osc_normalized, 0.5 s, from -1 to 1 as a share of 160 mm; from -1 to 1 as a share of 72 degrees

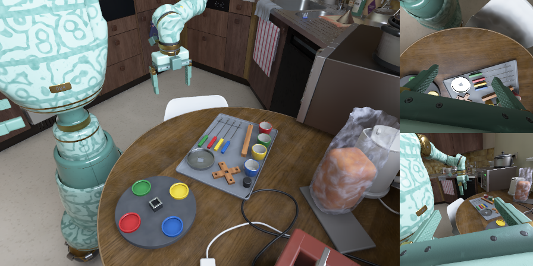R 377 -106 343, -22 97 -7, 97 22 11, 110. L 248 329 224, 0 0 -100, 0 100 0, 110. Base. Camera 946 7 648, -65 41 -64, 52 85 1

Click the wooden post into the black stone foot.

[0.000, 0.000, 0.000, 0.000, 0.000, 0.000, -1.00, 0.000, 0.000, 0.000, 0.000, 0.000, 0.000, -1.00, 0.050, 0.012, -0.003]
